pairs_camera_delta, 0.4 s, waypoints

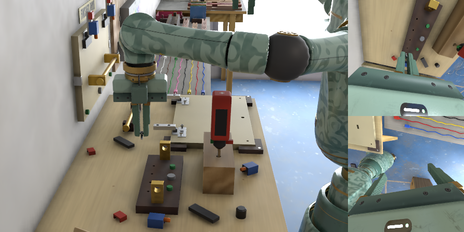R 245 -383 1751, 0 93 37, -33 -35 87, 110. L -70 30 1071, 0 92 38, 100 0 0, 8. Base. Camera 593, 0 -92 -38

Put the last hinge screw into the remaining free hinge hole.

R: position x=+0 y=+0 z=+1 rotation rx=-0.1 ry=+0.0 rz=+0.0 | L: position x=+0 y=+0 z=+0 rotation rx=-0.1 ry=+0.0 rz=+0.1 grip=-8 | base forward=+3 left=-85 turn_left=+5.5
